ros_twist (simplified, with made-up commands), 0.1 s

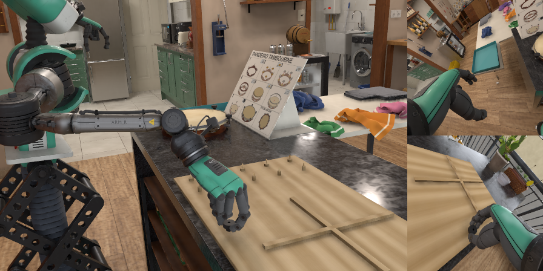R 254 -767 42, 0 0 -100, 44 -90 1, 17, tips 15 30 124, 24 62 126, 6 63 125, -10 41 57, -21 40 52. L 307 382 318, 3 -1 -100, -96 -28 -3, 75, tips 15 -2 124, 24 -92 125, 7 -92 125, -10 -40 66, -21 -39 60. Base. Camera -96 -1372 444, 43 85 -30, 88 -47 -6

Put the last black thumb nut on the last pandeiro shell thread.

right_twist: {linear: {x: 0.020, y: 0.055, z: 0.163}, angular: {x: 0.00, y: 0.00, z: 0.48}}
right_gripper: {position: 0.002}
right_thumb: {thumb_x: 0.000, thumb_y: 0.000, thumb_z: 0.000}
right_index: {index_x: 0.000, index_y: 0.000, index_z: 0.000}
right_middle: {middle_x: 0.000, middle_y: 0.000, middle_z: 0.000}
right_ring: {ring_x: 0.000, ring_y: 0.000, ring_z: 0.000}
right_little: {little_x: 0.000, little_y: 0.000, little_z: 0.000}
left_twist: {linear: {x: 0.000, y: 0.000, z: 0.000}, angular: {x: 0.00, y: 0.00, z: 0.00}}
left_gripper: {position: 0.075}
left_thumb: {thumb_x: 0.000, thumb_y: 0.000, thumb_z: 0.000}
left_index: {index_x: 0.000, index_y: 0.000, index_z: 0.000}
left_middle: {middle_x: 0.000, middle_y: 0.000, middle_z: 0.000}
left_ring: {ring_x: 0.000, ring_y: 0.000, ring_z: 0.000}
left_little: {little_x: 0.000, little_y: 0.000, little_z: 0.000}
cmd_vel: {linear: {x: 0.000, y: 0.000}, angular: {z: 0.00}}
